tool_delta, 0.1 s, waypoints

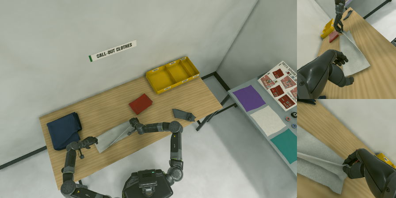R -88 1674 608, -7 99 13, -52 -15 84, 0, tips 16 45 122, 22 56 126, 5 55 125, -13 49 121, -27 52 109. L -420 1634 398, 7 100 5, -79 9 -61, 54, tips 15 -13 124, 21 -81 125, 4 -81 125, -12 -81 122, -28 -84 109. Base. Camera 1736, 3 88 47, 100 -4 0

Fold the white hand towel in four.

R495486514498500501500t504531481i498478490m500490495r500500500l500501500 L500500500500501499501t500500500i500501500m500500500r500501500l500501500 B500501500
